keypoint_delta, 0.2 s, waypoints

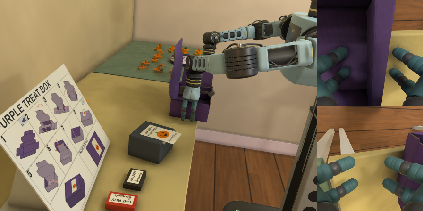R 276 501 1494, -6 94 -34, -15 -34 -93, 36, tips 19 -26 111, 19 26 111, -19 26 111, -19 -26 111. L 169 544 1162, -1 100 -6, -20 -6 -98, 63, tips 19 40 123, 19 -39 123, -19 -40 123, -19 39 123. Base. Camera 1406, 3 40 92, 100 -8 0

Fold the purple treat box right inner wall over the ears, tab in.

R471468467499499496497502505t500500500i500501500m500502501r500499500 L501510504496495480501502506t500500500i500487502m500492501r500500499 B500500500
